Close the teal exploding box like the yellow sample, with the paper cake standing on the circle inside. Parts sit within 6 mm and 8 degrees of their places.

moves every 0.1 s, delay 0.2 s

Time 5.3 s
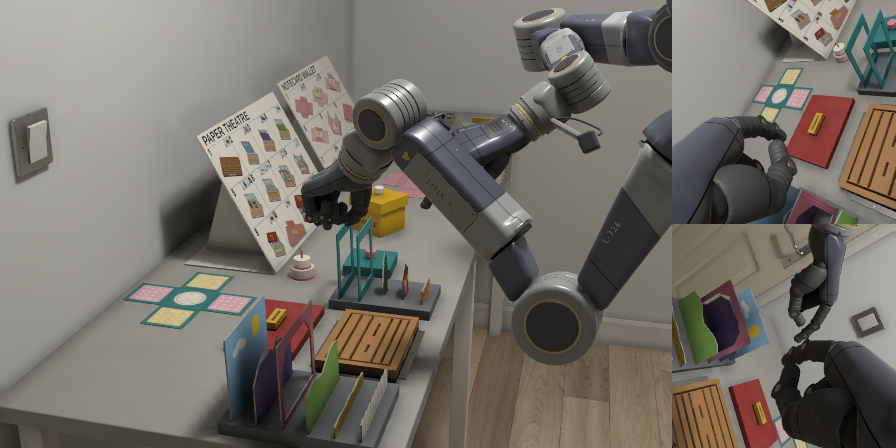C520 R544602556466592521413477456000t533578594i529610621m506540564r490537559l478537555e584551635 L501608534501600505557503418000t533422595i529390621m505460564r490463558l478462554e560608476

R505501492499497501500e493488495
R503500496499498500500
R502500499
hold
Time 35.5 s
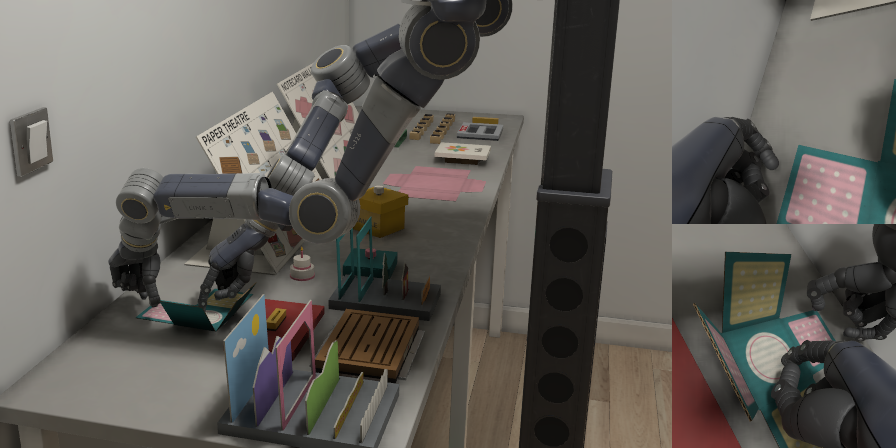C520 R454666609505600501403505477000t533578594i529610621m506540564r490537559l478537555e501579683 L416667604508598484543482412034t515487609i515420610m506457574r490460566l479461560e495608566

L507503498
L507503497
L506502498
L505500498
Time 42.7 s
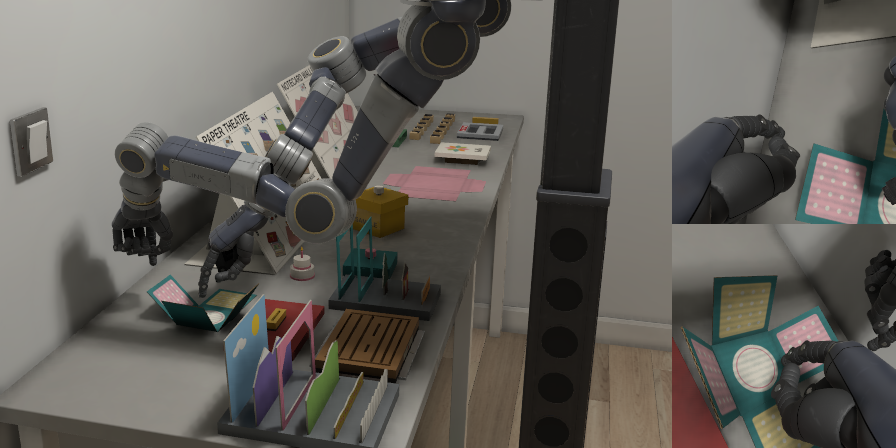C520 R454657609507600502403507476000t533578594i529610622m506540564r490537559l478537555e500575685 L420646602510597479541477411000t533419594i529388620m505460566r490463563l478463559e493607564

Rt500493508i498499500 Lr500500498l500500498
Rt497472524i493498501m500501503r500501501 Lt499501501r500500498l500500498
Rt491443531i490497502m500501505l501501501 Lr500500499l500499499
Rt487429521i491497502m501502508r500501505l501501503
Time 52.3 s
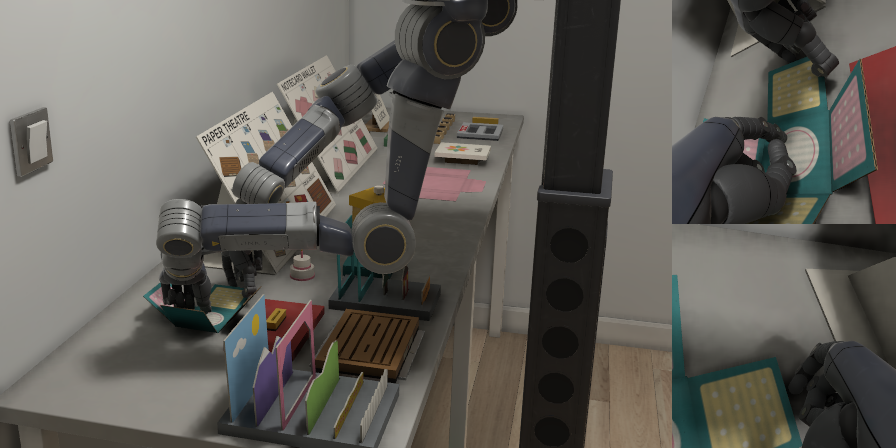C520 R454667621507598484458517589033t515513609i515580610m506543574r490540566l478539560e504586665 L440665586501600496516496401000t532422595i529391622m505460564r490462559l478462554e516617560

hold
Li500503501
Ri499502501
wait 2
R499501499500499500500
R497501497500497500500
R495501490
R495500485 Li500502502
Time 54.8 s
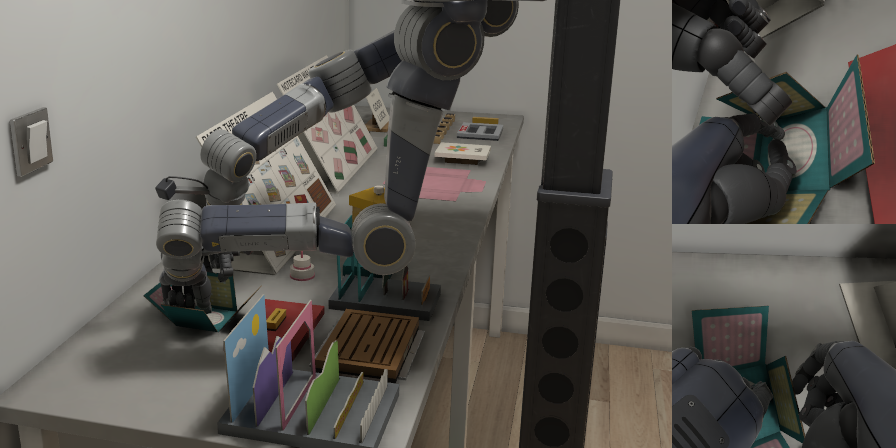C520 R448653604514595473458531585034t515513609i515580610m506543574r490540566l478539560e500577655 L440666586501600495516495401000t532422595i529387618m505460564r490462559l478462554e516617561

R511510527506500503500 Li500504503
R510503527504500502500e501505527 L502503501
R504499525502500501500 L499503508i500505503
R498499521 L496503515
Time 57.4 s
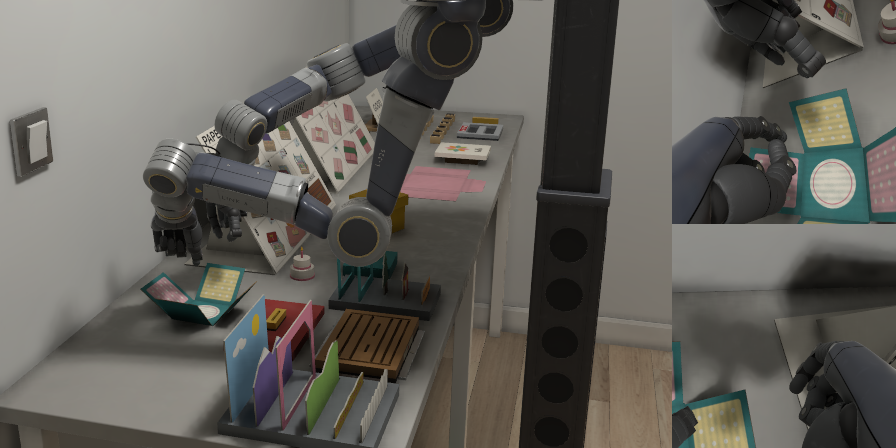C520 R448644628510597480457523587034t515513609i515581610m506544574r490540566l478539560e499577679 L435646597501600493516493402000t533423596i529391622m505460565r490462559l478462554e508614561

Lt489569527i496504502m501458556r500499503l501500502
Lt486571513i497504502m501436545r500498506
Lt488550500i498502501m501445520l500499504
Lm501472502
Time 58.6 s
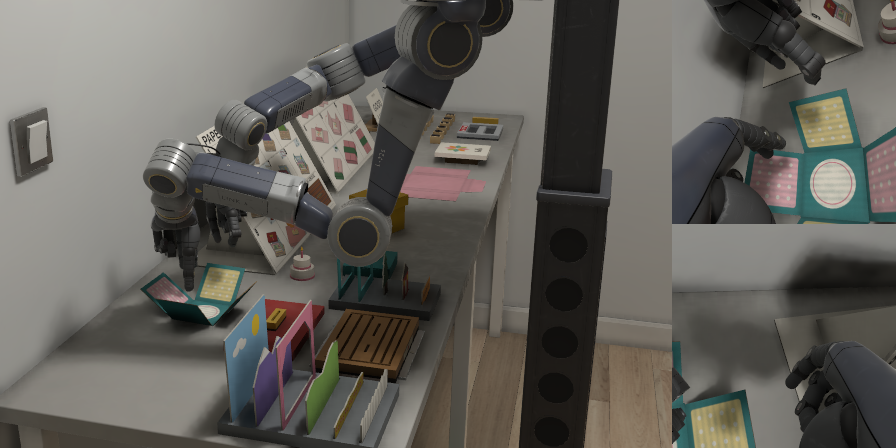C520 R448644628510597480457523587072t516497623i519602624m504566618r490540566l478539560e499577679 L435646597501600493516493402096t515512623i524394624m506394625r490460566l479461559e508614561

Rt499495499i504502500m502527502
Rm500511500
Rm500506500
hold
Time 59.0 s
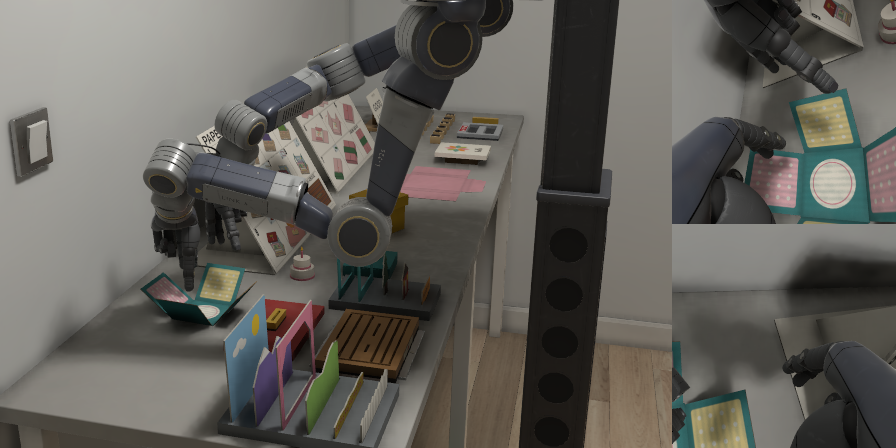C520 R448644628510597480457523587096t515488623i524606624m506604626r490540566l478539560e499577679 L435646597501600493516493402096t515512623i524394624m506394625r490460566l479461559e508614561

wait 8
R502478500501498500500t500508502i500497501m500497500 L506488505502503500500t500492502i500503501m500503500
R502457501501497500500t500517502i500488501m500488500 L512478510503506500500t500483502i500512501m500512500
R507451503501495500500t500516501e493479511 L518482516504507500500t499484501m500512500
R515458505502493500500t500511500i500489500m500489500e495481514 L524493522504507500500t499489500i500511500m500512500
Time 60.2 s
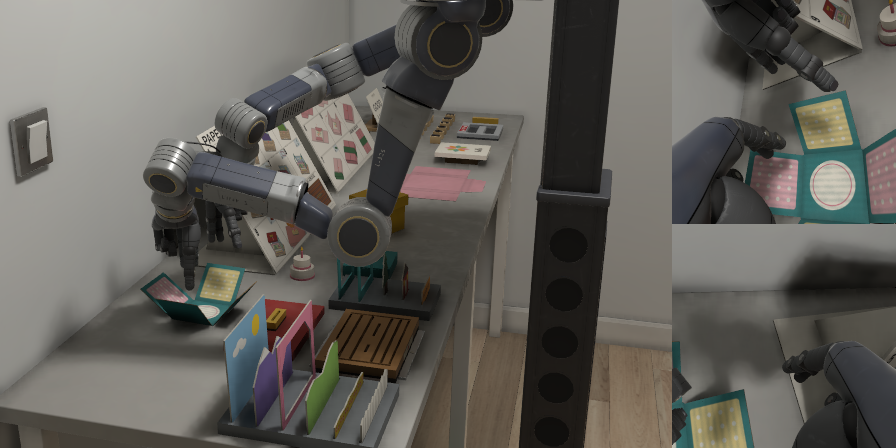C520 R448635628511598481455522586090t515496625i524601626m506602626r490540566l478539560e498574680 L437642599501600496512496401090t516504624i524400626m506398625r490460566l479461559e507614561

R527476509504491500500t500510500i500489500m500488500 L528498525503507500500t500490500i500510500m500512500
R538495512504490500500t500513500i500488500m500488500 L528499525503507500500t500493500i500511500m500512500
R543506514504489499500t500513500i500489500m500488500 L527500524504507499500t500494500i500510500m500511500
R543510514504489499500t500504500i500489500m500488500e511507523 L527500524504507499500t500496500i500504500m500505500
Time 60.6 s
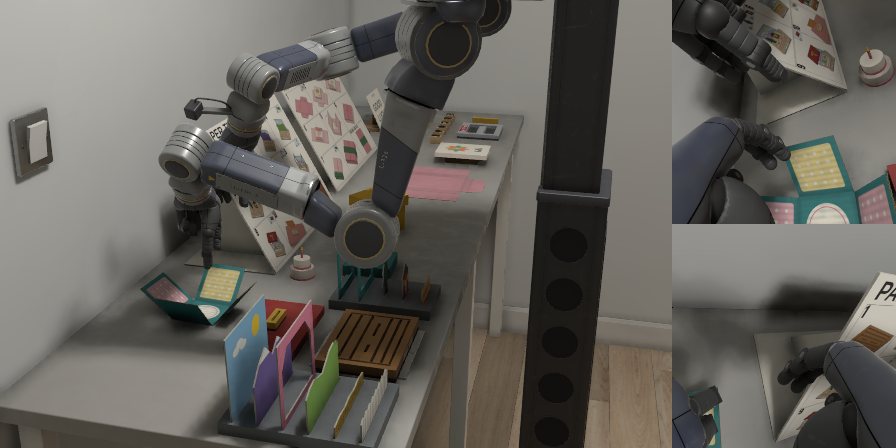C520 R456624631512598486445518582062t515510625i524587626m506588626r490540566l478539560e499570689 L447640608500600500502500400063t515491625i524413626m506413625r490460566l479461559e513616563

R542512514504489500500t500502500i500495500m500495500e509500522 L527499524503507500500i500504500m500503500
R543512513504489499500t500502500i500495500m500495500e505492520 L527499524503507500500m500502500
R543511513504489499500t501510498i500495499m500495498r500500499l501500499e501483517 L527500524504506499500t501484498i499510499m500510498r500500498l500500498
R543511514504489499500t500502500i500498500m500498500r500501500e503489514 L526500524504506499500t500495499i500503499m500503499r499500500l500499500
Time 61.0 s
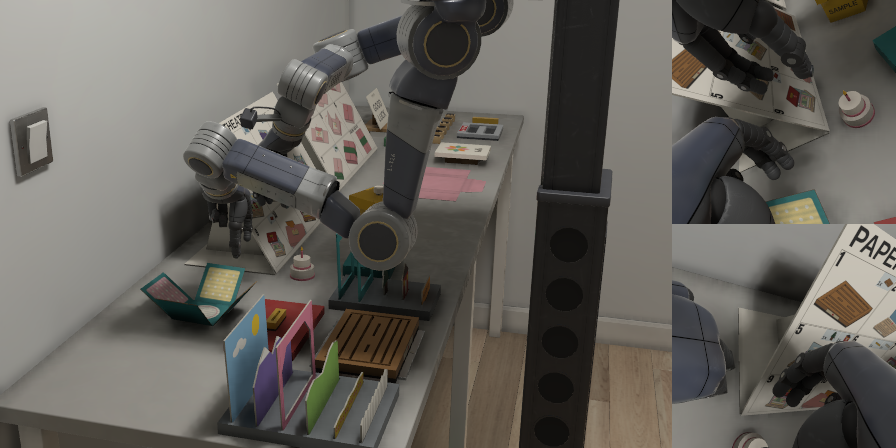C520 R475629638514599494432514572043t515518625i524576626m506576626r490540566l478539560e502571698 L458640619501600505492505400050t515486625i524420626m506421625r490460566l479461559e518618565

R543511513504489499500t500499500e505497512 L526500524504507500500t500502500i500498500m500498500r500500501l500500501
R543511513504489499500 L527500524504507500500
R542511514504489499500 L527499524504506500500
R543512513504489499500 L527499524503506500500t500502500
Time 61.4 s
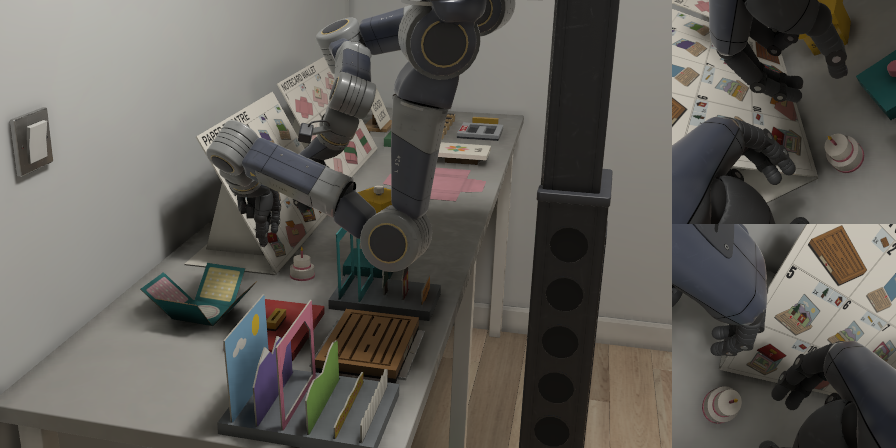C520 R496634645515599503420510559038t515521624i524573626m506573626r490541566l479539559e504568704 L471640631503599511481512403045t515483624i524422625m506423625r490460566l479461560e523619566

R543512513504489500500r500499500e502504500 L526500523503507499500
R540511512504490500500e499503496 L524500521504506499500
R524506507503494500500l500500501 L515500513503504500500
R508501502
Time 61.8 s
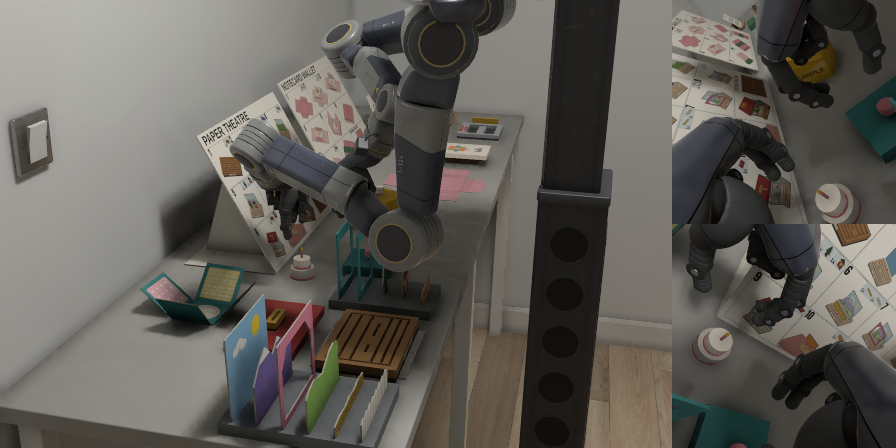C520 R512639651514599510412507547038t515520624i524573626m506574626r490540566l479539559e505571704 L480640641505599515472516405047t515484624i524422625m506422625r490460566l479461560e526619567

R501500499500500499500 L501500500500500500500
R500500499 L500500499
hold
hold
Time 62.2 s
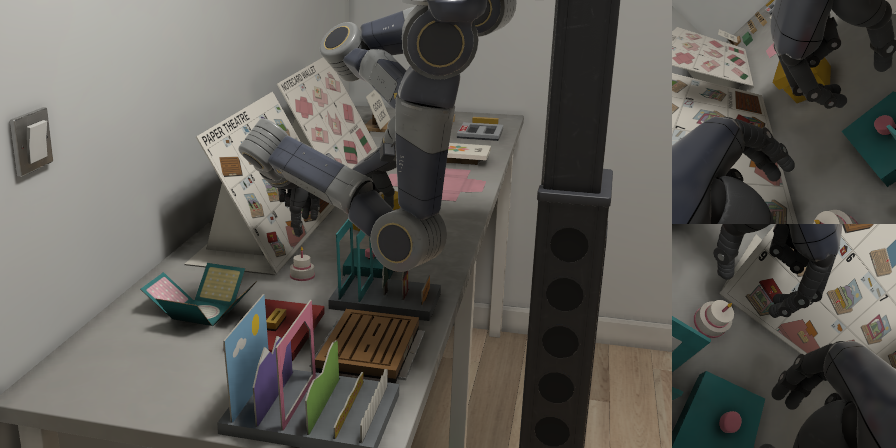C520 R515640652514598512410507544038t515520624i524573626m506574626r490540566l479539560e505571704 L483640643505598517470517406048t515485624i524422625m506422625r490460566l479461560e526619567

hold
hold
hold
R500500499
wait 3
R501517499 L499517499
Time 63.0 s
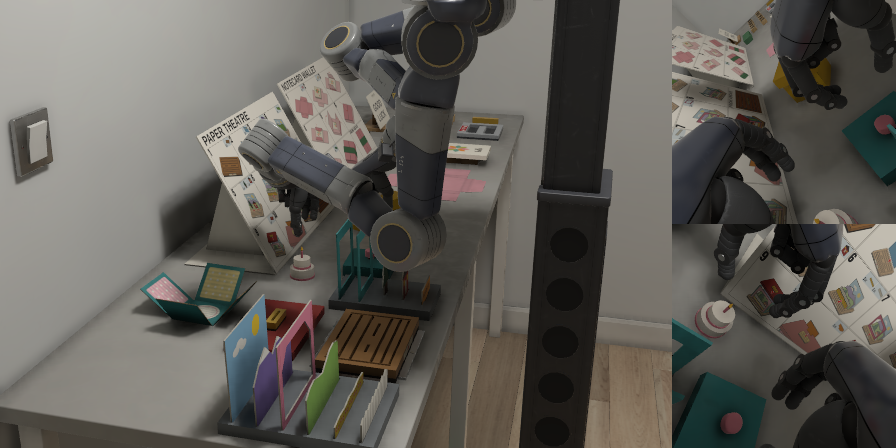C520 R515640652514598512411507544038t515520624i524573626m506574626r490540566l479539560e505571704 L483640643505598517470517406048t515485624i524422625m506422625r490460566l479461560e526619567

R500534498 L497534500
R500535498e502512492 L498535500
R500527498 L499528500500499500500
R500521499 L500522499
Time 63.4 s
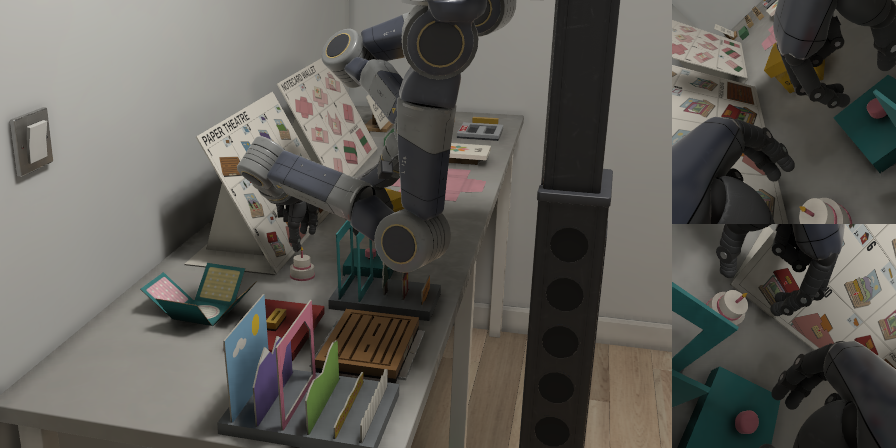C520 R515651652514598513411507544038t515520624i524573626m506574626r490540566l479539560e506575702 L482651643505599516470517406048t515485624i524422625m506422625r490460566l479461560e528619567

R501517500 L501517499
R501510500 L501509500
L501503500
hold
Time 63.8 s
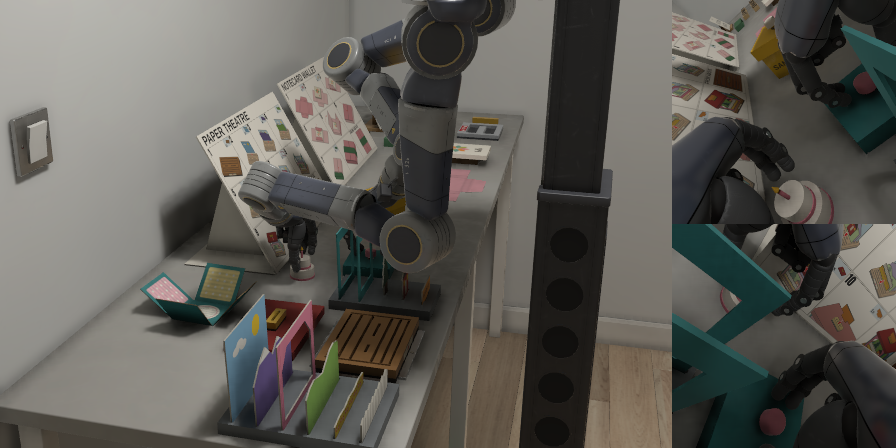C520 R515658652514598512410507544038t515520624i523573625m506574626r490540566l479539560e507578701 L482659643505598516471517406048t515485624i524422625m506422625r490460566l479461560e530619567

hold
Rt500504500i500496500m500495500 Lt500496500i500504500m500504500
Rt500505500i500495500 Lt500495500i500505500
Rm500494500 Lt500495500i500505500m500504500
Rt500504500i500494500m500494500 Lt500496500i500505500m500504500
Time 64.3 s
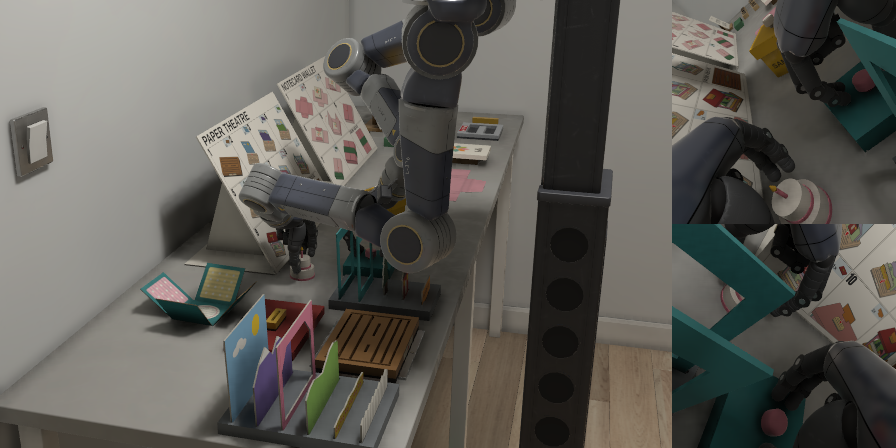C520 R515658652513598512410507544031t515524624i523571626m506569626r490540566l479539560e507578701 L482659643505599516471517406040t515481624i524426625m506425625r490460566l479461560e530619567

Rt500504500i500494500m500494500 Lt500496500i500505500m500504500
Rt500504500i500494500m500494500 Lt500496500i500505500m500504500
Rt500499500i500494500m500494500 Lt500496500i500505500m500504500
Ri500494500m500494500 Lt500496500i500505500m500504500
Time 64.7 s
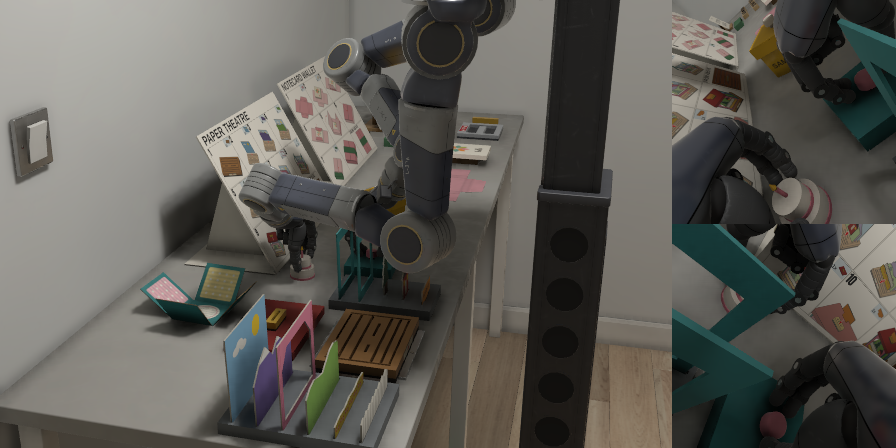C520 R515658652513598512410507544022t515527625i523565626m506563626r490540566l479539560e507578701 L482659643505599516471517406032t515477624i524431626m506430625r490460566l479461560e530619567

Ri500494500m500494500 Lt500496500i500501500m500504500
Ri500493500m500494500 Lt500501500m500504500
Ri500493499m500494499 Lt500496499i500504499m500501500r500500499l500500499
Rt500504499i500498499m500498499 Lt500494499m500501499r500500497l501500497
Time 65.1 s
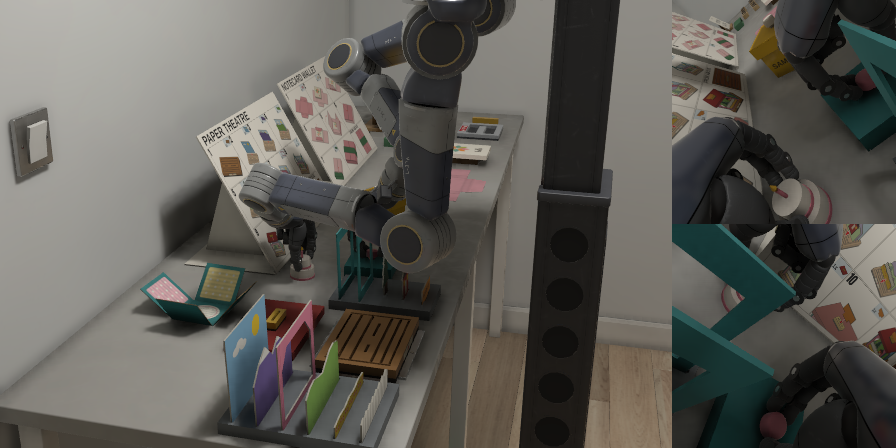C520 R515658652514598512410507544017t515525625i523558626m506556626r490540566l479539560e507578701 L482659643505599516471517406028t515476625i524433626m506433625r490460566l479461560e530619567

Rt500509499i500499499r500501498l500500498 Lt500493499
R501499500501500500500m500499499r500500497l500500497 Lm500502499r500500497l501500497
Ri500498499r500500497 Li499504499r500500497
Ri499496499m500496499r500500497l501500497 Lt501494499l500499498
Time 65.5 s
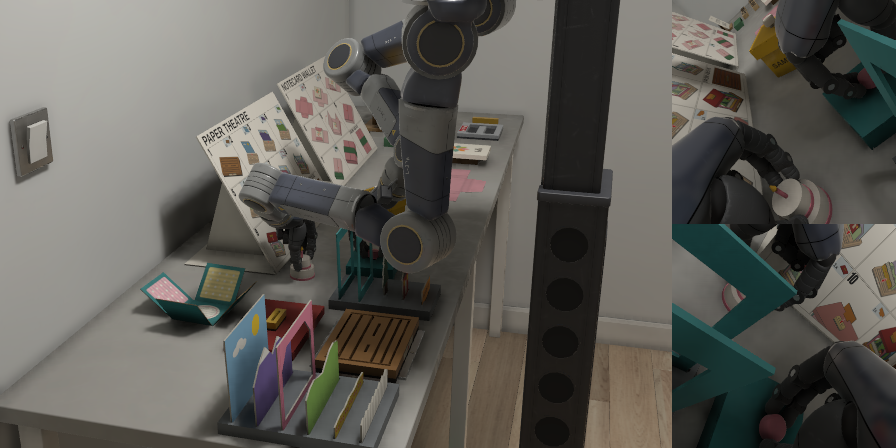C520 R515658652514598513410507544015t515526625i524558626m506555626r490540564l479539558e507579700 L482659643505599516471517406027t515475625i524434626m506433625r490460563l479461556e530620567

hold
Lr500499499l500499499
Rt501507499m499497498r500501498l500501499
R501497499 L501496500
R501484499 L501478500
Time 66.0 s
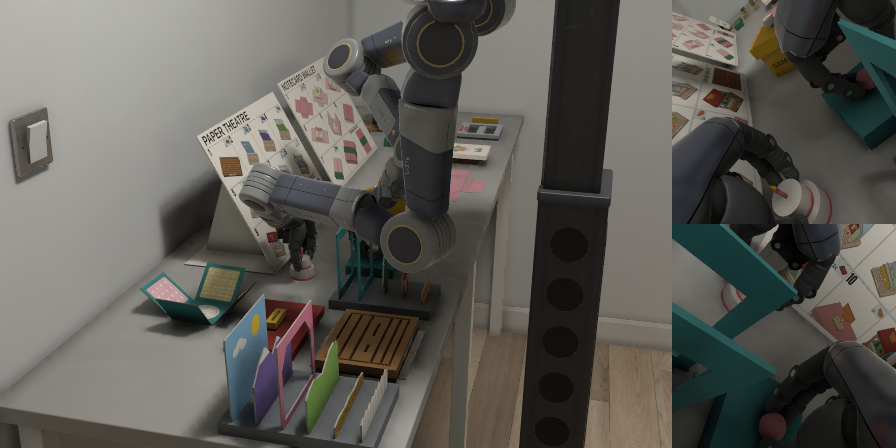C520 R515658652514598513410507544015t515526625i524558626m506555626r490540561l479539555e507579700 L482659643505599516471517406027t515475625i524434626m506433625r490459561l479460555e530619567

R499471500e495486506 L500459500
R491467503499500500500e496479511 L499450498500499500500
R483471505e498476516 L495452494500497500500
R474480507499500499500e501475518 L486463485500492500500
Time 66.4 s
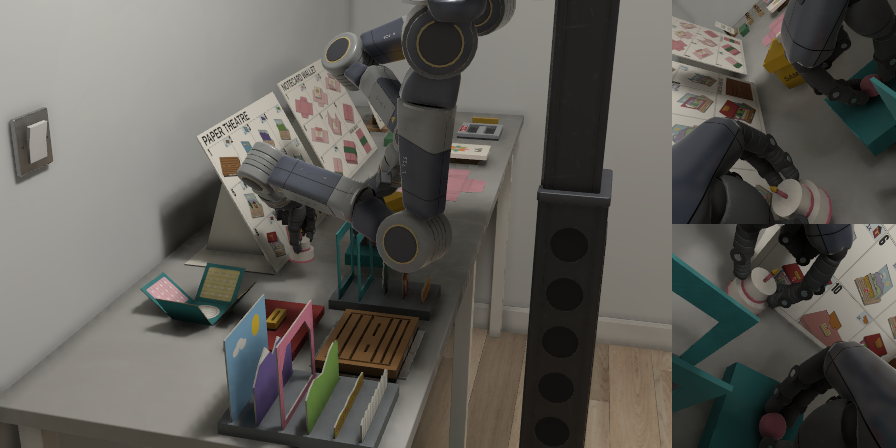C520 R513648652514598512410507544015t515526625i524558626m506554626r490541560l479540555e506573703 L481644643505599517472517406027t515475625i524434625m506433625r490459561l479460555e527619567

R469487508498500499500e503475520 L476476477500487499500
R466490507498501499500e504479517 L471490472500485499500
R465490504498501499500e503483511 L469498470500484500500
R466489497498501499500e499486505 L470502470500483500500
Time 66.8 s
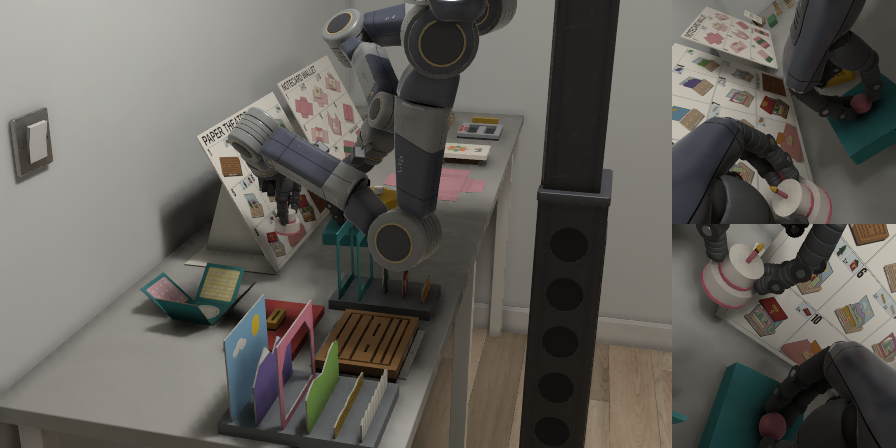C520 R500641655516598510411510544015t515527625i524558626m506554626r490541560l479540555e507563710 L472633634502598517488517402027t515475625i524434625m506433625r490459561l479460555e525619567

R468488490498501499500e496492498 L470503470500483500500
R471488482497501499500e492495490 L469503470500483501500
R475489476e488497483 L469502471500483501500
R478490473497500500500e488499480 L470502471500483500500
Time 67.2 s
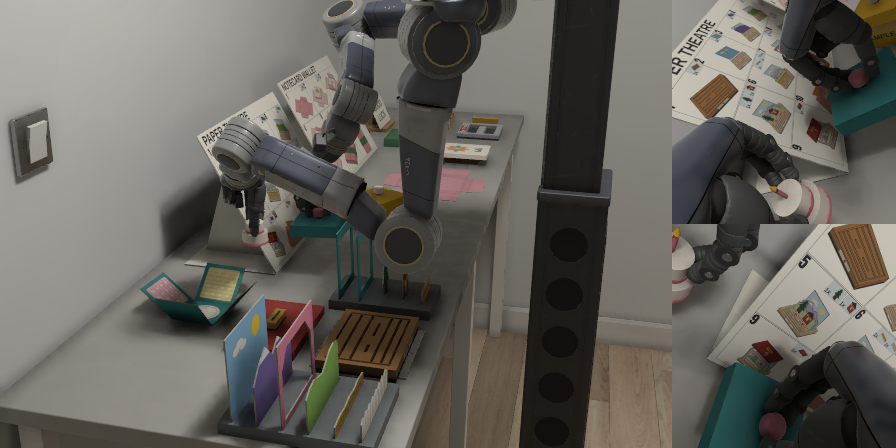C520 R484636649518598506412514545015t515527625i524558626m506554626r490541560l479540555e505559710 L456634619497598518517518403027t515475625i524434625m506433625r490459561l479460555e526619566

R479490472497501499500e488499479 L470502470499483500500
R480490471497501499500 L469502471499483500500
R482490473498501499500 L472502473500484500500
R489494484 L483500483500490501500
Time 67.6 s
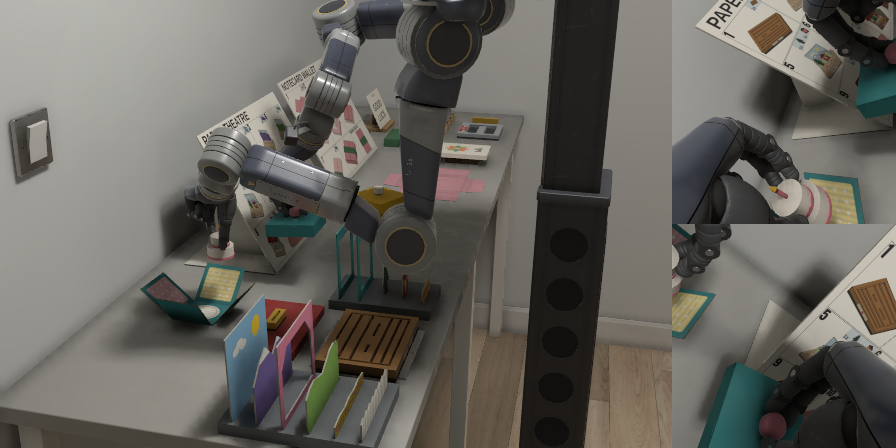C520 R475632637520598502413517546015t515527625i524558626m506554626r490541560l479540555e500559700 L442636606493598516541517410027t515475625i524434625m506433625r490459561l479460555e524619565

R497498495499500500500
L501499501
Rt501507498m501498499l500500499
hold
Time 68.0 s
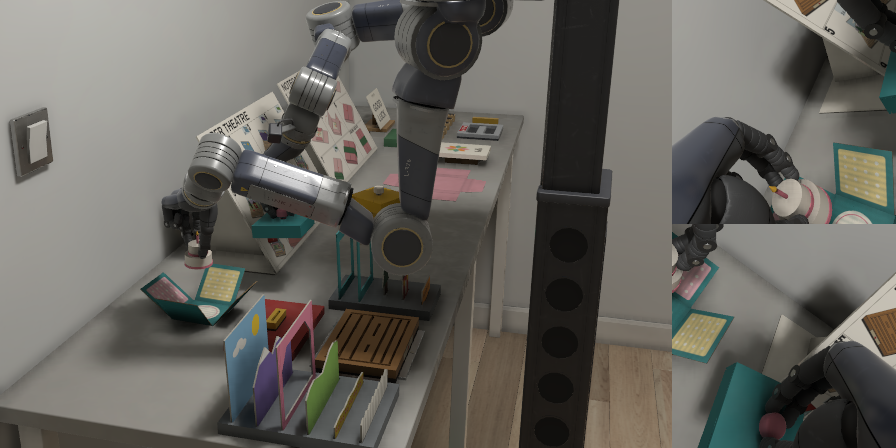C520 R473631634520598501413518546015t515527625i524558626m506554626r490541560l479540555e498559697 L439636603492598516546518413027t515475625i524434625m506433625r490459561l479460555e523619565

hold
hold
R501500501 L502500501
hold
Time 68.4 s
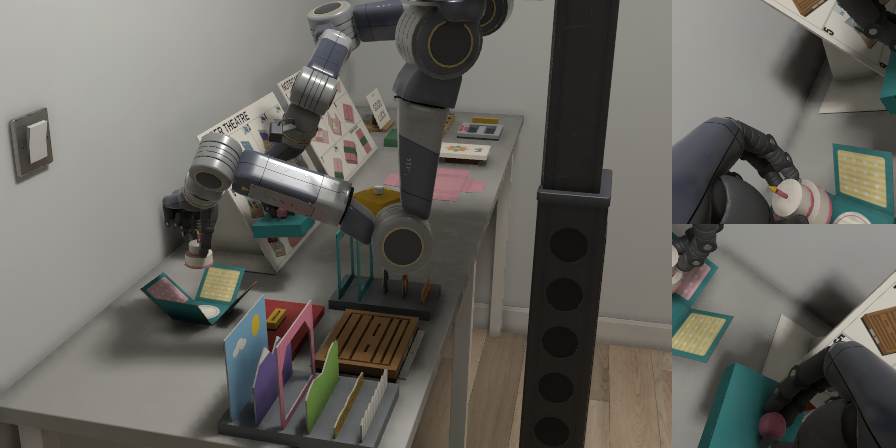C520 R473631634520598501413518546015t515527625i524558626m507555626r490541560l479540554e498559697 L439636603492598516546518413027t515475625i524434625m506433625r490459561l479460555e523619565

R501499501
hold
L501499500
L501509500
L501527499
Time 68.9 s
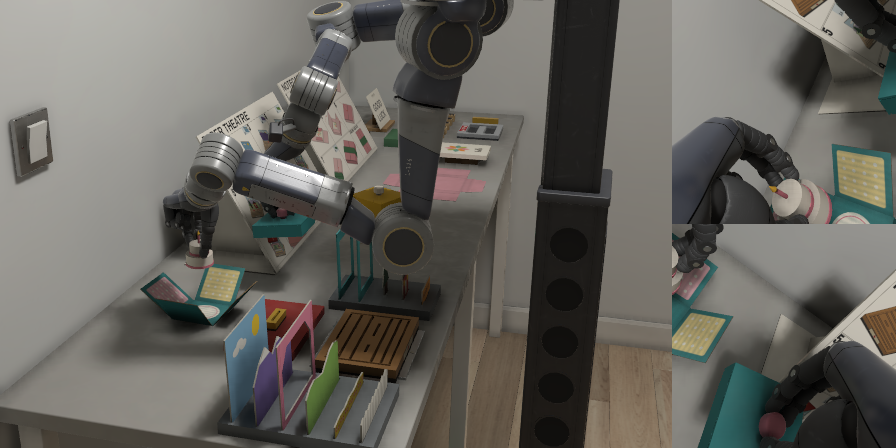C520 R473631634520598501413518546015t515527625i524558626m507555626r490541560l479540554e498559697 L440636604492598516546518413027t515475625i524434625m506433625r490459561l479460555e523619565

L502538499
L502539499500500500500
L501532499
L501523499
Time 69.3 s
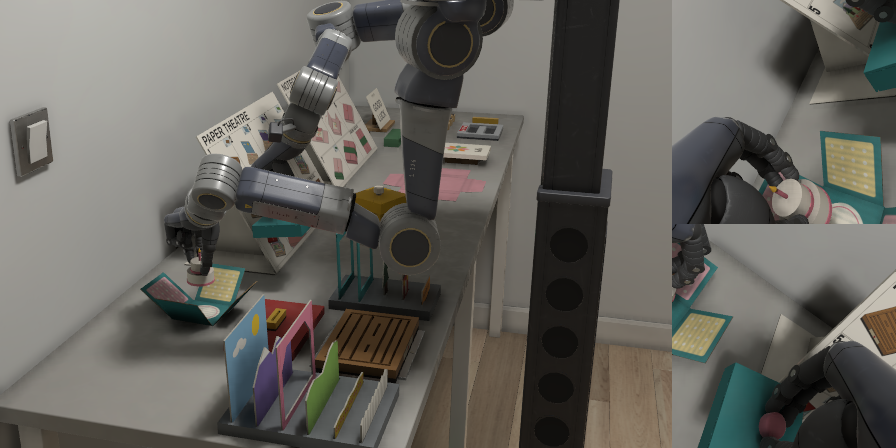C520 R473631634520598501413518546015t515527625i524558626m507555626r490541560l479540554e498559697 L440648603492598516546517413027t515475625i524434625m506433625r490459561l479460555e528619566

L501515500
L501509500
L501504500
hold
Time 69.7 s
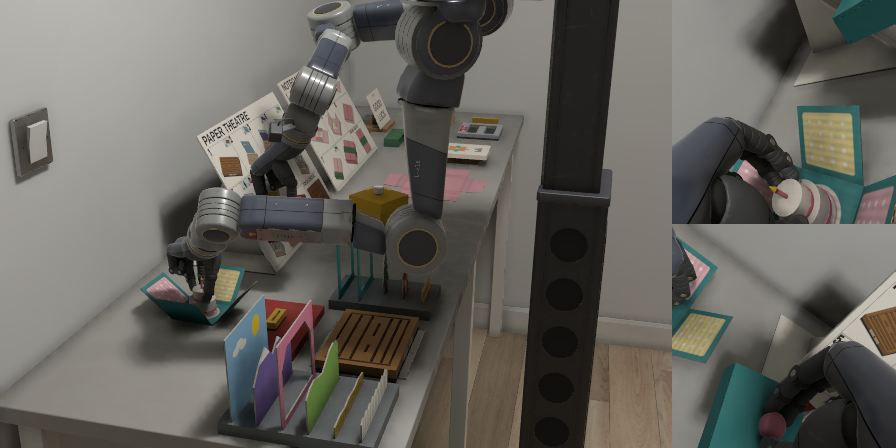C520 R473631634520598501413518546015t515527625i524558626m507555626r490541560l479540554e498559697 L440658603492598516546517413027t515475625i524434625m506433625r490459561l479460555e529620566

Lt502494499r500499499
hold
hold
hold
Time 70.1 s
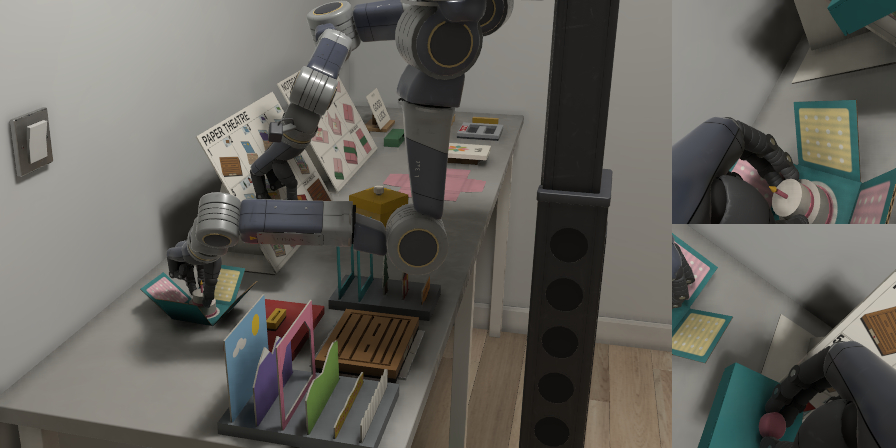C520 R473631634520598501413518546015t515527625i524558626m507555626r490541560l479540554e498559697 L440659603492598516546517413027t516475625i524434625m506433625r490458560l479460555e529620566

Lt501495499i499503500m500501500
Lt500498500i500501500
Lt500501500i500499500m500499500
Lt500502500i500498500m500498500
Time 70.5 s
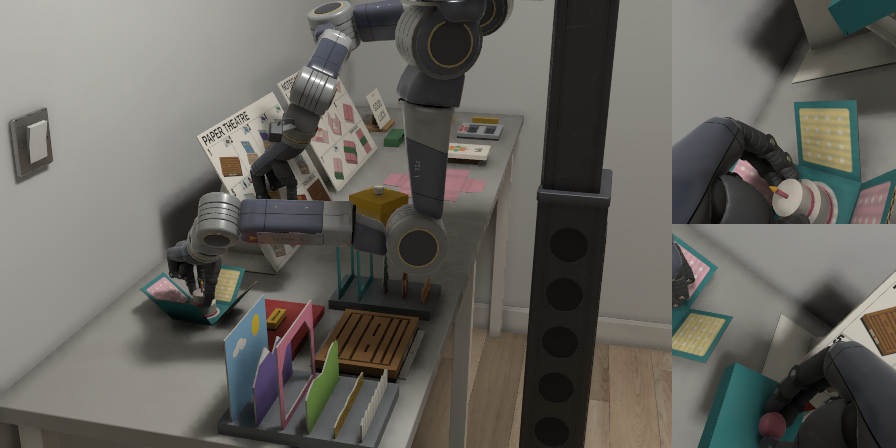C520 R473631634520598501413518546015t515527625i524558626m507555626r490541560l479540554e498559697 L440659603492598516546517413027t516476625i524433626m506433625r490458560l479460555e529620566

Lt500503500i500497500m500496500
Lt500504500i500496500m500495500
Lt500507500i500491500m500492500r500500502l500500502
Lr500502503l500501503
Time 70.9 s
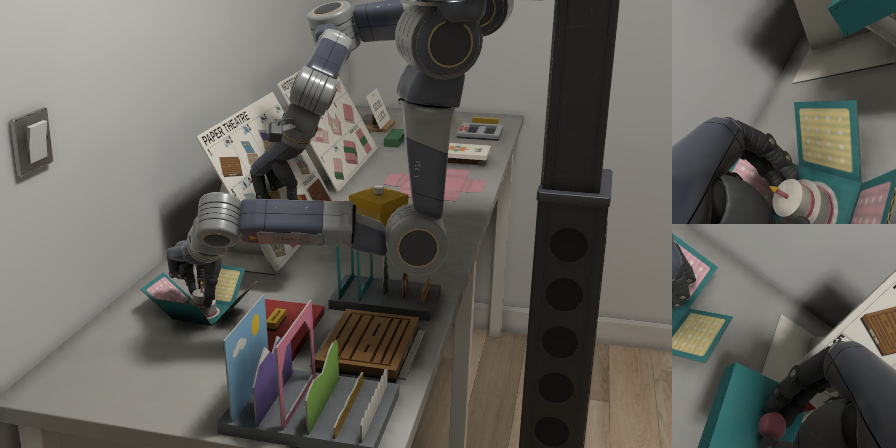C520 R473631634520598501413518546015t515527625i524558626m507555626r490541560l479540554e498559697 L440658603492598516546517413032t516478625i524431626m506430625r490458560l479460555e529620566

Lr500502503l500502503
Lt499501499r500501503l500501503
hold
Lt499500500r500500502
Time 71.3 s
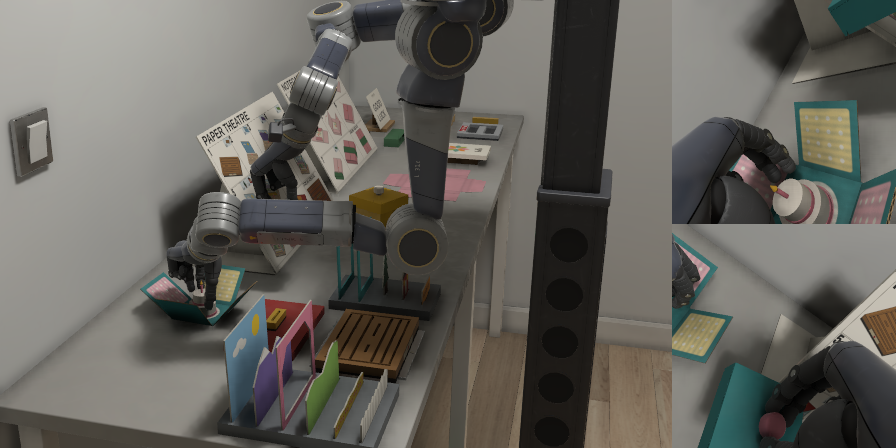C520 R473631634520598501413518546015t515527625i524558626m507555626r490541560l479540554e498559697 L440658603492598516546517413046t515484624i524423626m506423625r491460565l478461559e529620566

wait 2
R494499498499500500500t502511497i499493497m499496498 L501477501t500508500i500492499m500492500
R487499495498501499500t503517495i498491496m499493497r499501499 L502455500500499500500t500512500i500488499m500488500
R485499494497501499500t503519495i498490496m499492497r499501498l500501499 L503453496502495498500t500510500
R486499494497501499500i498489496m499492497r500501498l500501498e498498496 L504463492504491496500i500495500
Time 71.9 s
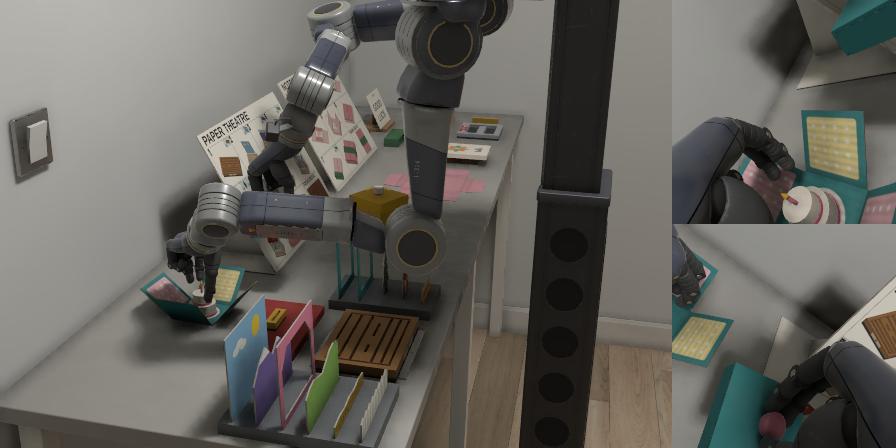C520 R469631633521598499414520546013t516528624i524558625m506554625r490541559l479540554e498559696 L440646603492598516547518414064t515493625i524413625m506414625r491460565l478461559e528619566

R486499494497501499500i498488496r500501498 L505476488506487496500
R485498495497501499500r500501498l500501498 L506488486507485495500
R486499495497501499500 L507495486507485494500
R486499495497501499500 L506497487507485495500
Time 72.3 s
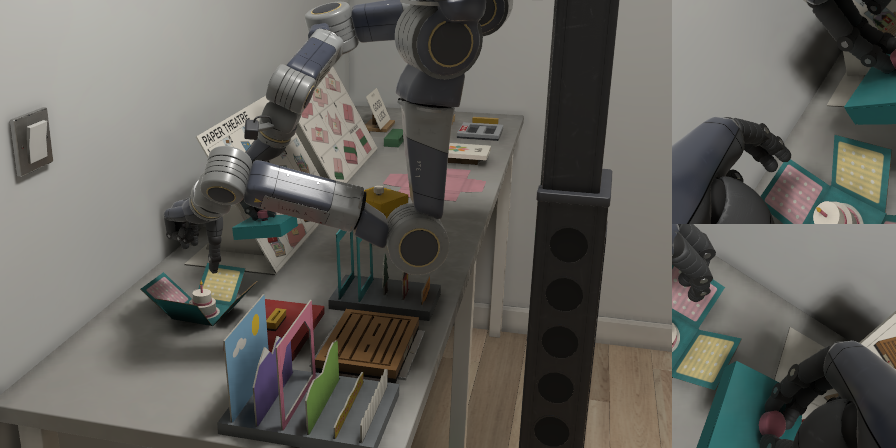C520 R463631630523597495414523547012t516528624i525558626m506553626r490543557l478541552e497559694 L442638598494597522562521425070t515496625i524410625m506411625r491460565l478461559e530620567

R485499495497501499500 L506499486507484495500
R485499495497501499500 L507501486507484495500
R485499496496501499500 L507501486507484495500
R485499496496501499500 L507500487507485495500
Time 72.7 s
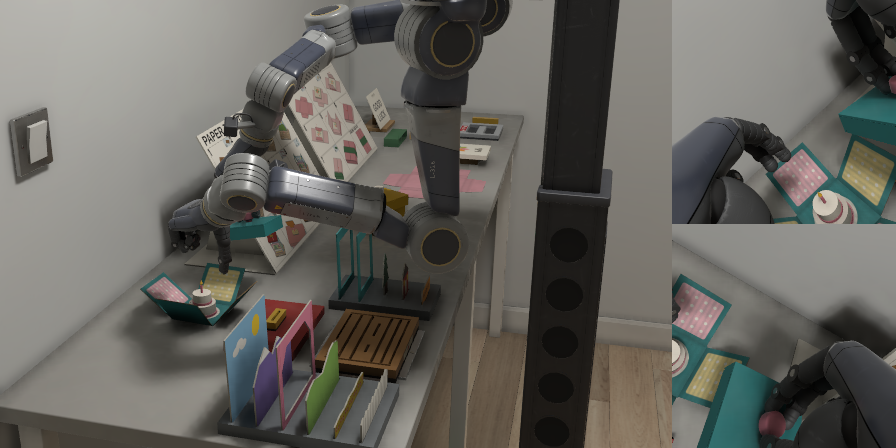C520 R455630627525596489416527547012t516528624i525558626m506553626r490543556l478542551e497560692 L444637592495594533582523447070t515496625i524410625m506411625r491460565l478461559e538620569

R485500497497501499500e498499494 L506500487507485495500
R485500498497501499500e498499494 L506501486507484495500
R484500499496502499500e498501494 L507502486507484495500
R485501499496502498500 L507502487507485495500
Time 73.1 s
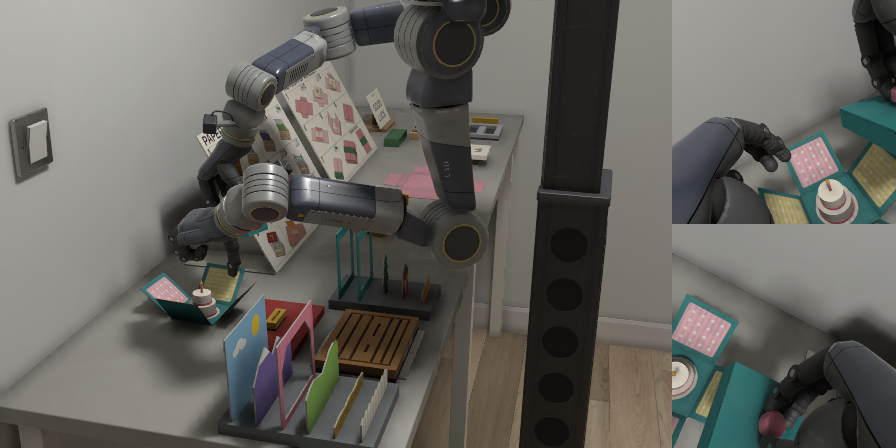C520 R449631626527595485417531547012t516528624i525558626m506553626r490543556l478542551e496560689 L446638587494591541592521468070t515496625i524410625m506411625r491460565l478461559e545619572

R485502501496501499500 L506502489507485495500
R485502502496501499500 L506503489506484495500
R484502503496502498500 L506505490506484495500e512496510
R485502503496502498500 L505507492507485495500
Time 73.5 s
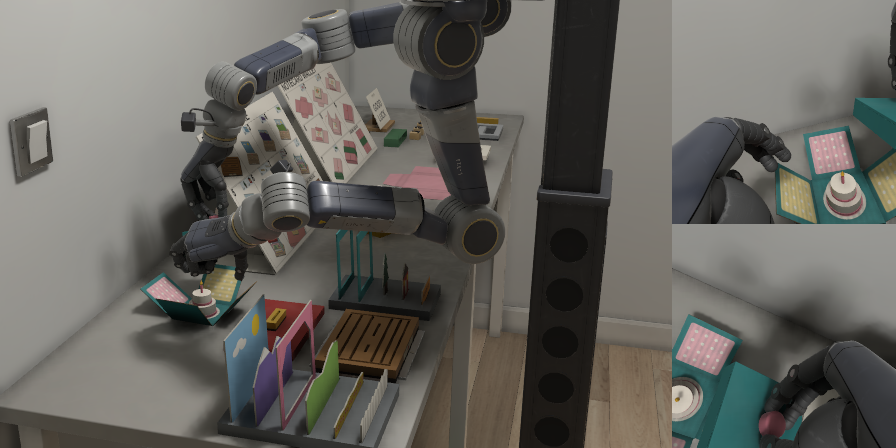C520 R441632626530593478419537546012t516528624i525558626m506553626r490543556l478542551e496562687 L449639581489586549599515496070t515496625i524410625m506411625r491460565l478461559e551618575

R485503505496501499500 L504509493507485495500
R485503506496501499500 L504511495507485495500
R485503505496502499500 L504512496507484495500
R486504505496502499500t501518494i496487495m500494497 L504513497507484495500
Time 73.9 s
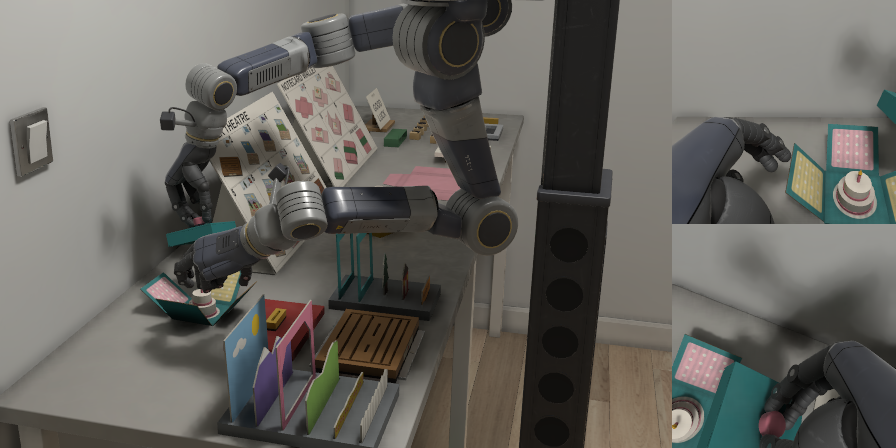C520 R435633627532591472421542546012t516528624i525558626m506553626r490543556l478542551e495563685 L450643579484582555598508517070t515496625i524411625m506411625r491460565l478461559e556616579

R486504506496501498500 L503514497507484495500
R487503505496501498500 L503514498506486495500
R492501503 L502508499504491497500
hold
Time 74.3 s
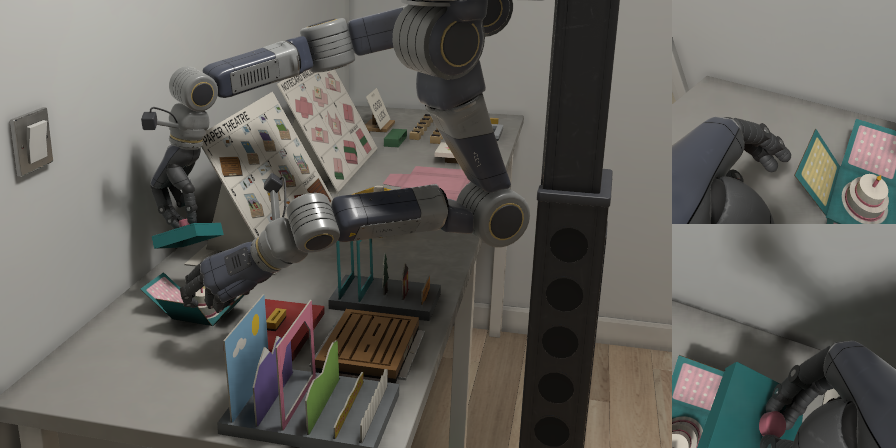C520 R427635629534588466424547545012t516528624i523558626m506553626r490543556l478542551e495565680 L451649577476577559591496541070t515496625i524411625m506411625r491460565l478461559e561614582

hold
hold
hold
hold
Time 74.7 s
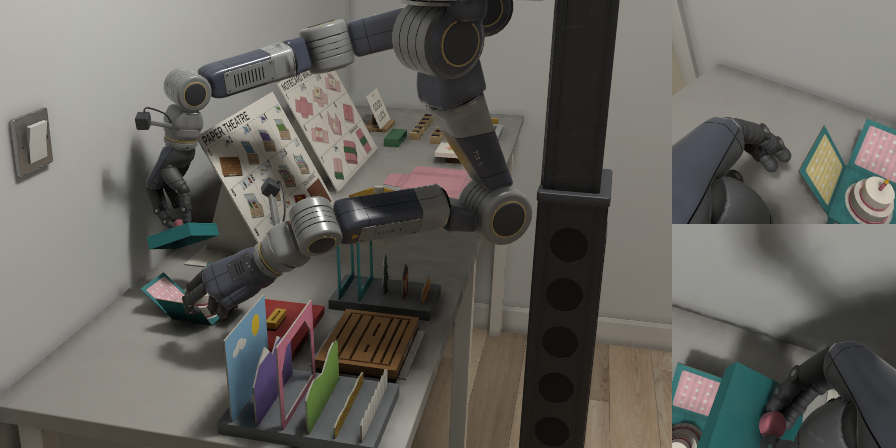C520 R427635629534588466424547545012t516528624i523558626m506553626r490543556l478542551e495565680 L451649577476577559591496542070t515496625i524411625m506411625r491460565l478461559e561614583

L501500500
R501498501
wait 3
R502510500500500501500 L499510504503500501500
R503521500499499502500e502508499 L497521508506500502500
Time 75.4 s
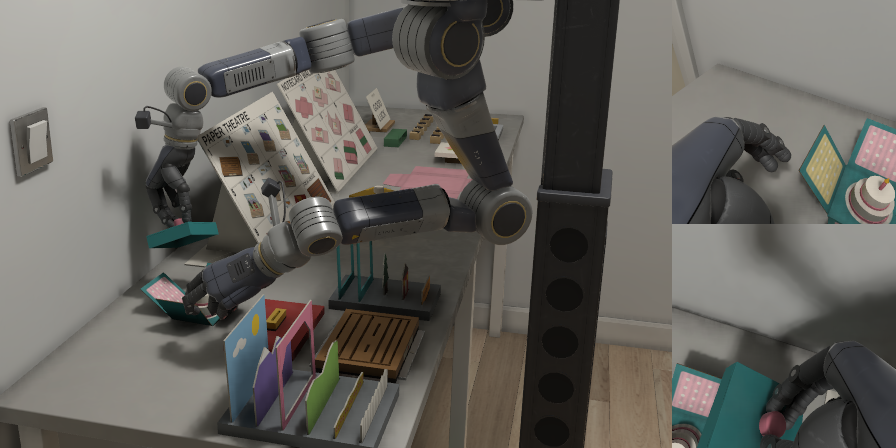C520 R427635629534588466424547545012t516528624i523558626m506553626r490543556l478542551e495565680 L451649577476577559591496542070t515496625i524411625m506411625r491460565l478461559e561614583

R503525500499499503500 L496524510506500502500
R502523501 L495521511505500502500
R502520500 L495514514504500501500
R502515499500500501500 L495507515
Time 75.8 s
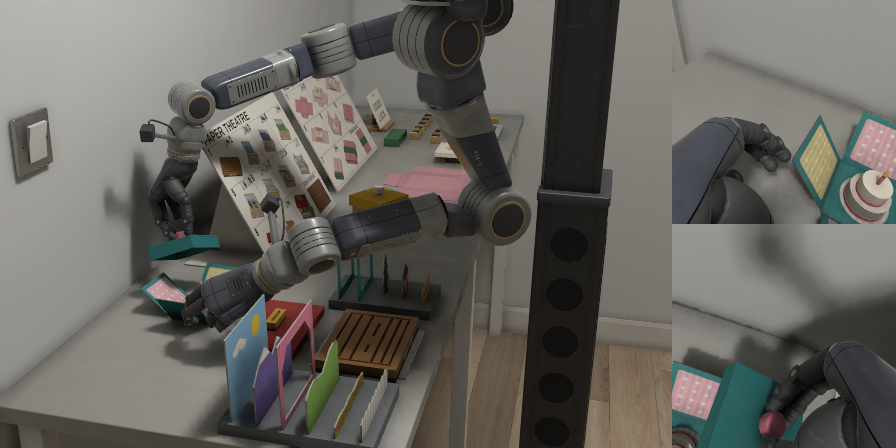C520 R428645629532588465422545544012t516528624i523558626m506553626r490543556l478542551e496569679 L448659582474571565591495542070t515496625i524411625m506411625r491460565l478461559e560614581

R504507494t500518495i498487495 L496503512
R507500488 L498500509
R508493486 L498498506501500500500
R507489487499500499500 L498496504502500499500
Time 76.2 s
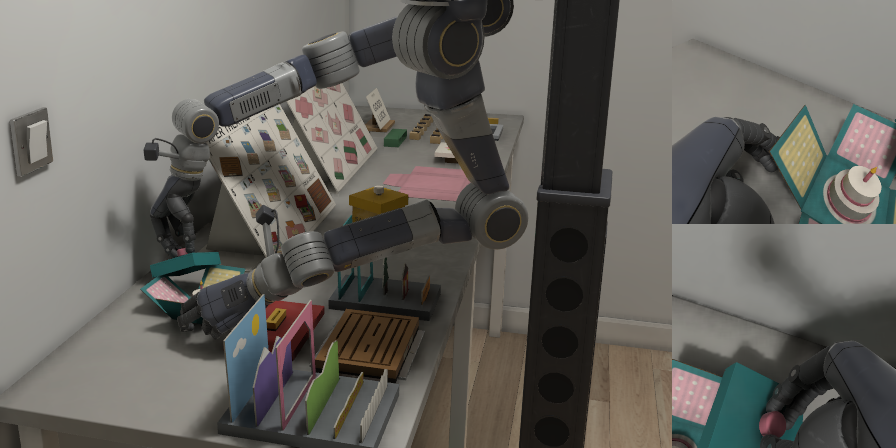C520 R429649626531588465422545544012t515528624i524558626m506553626r490543556l478542551e497571677 L446661587474570567591494542070t515496625i524410625m506411625r491460565l478461559e559615580

R506487488498500499500 L498495505
R507487487498500499500 L497495506501499501500
R508488486498500499500 L498496508502500501500
R509489485 L499496509502500501500
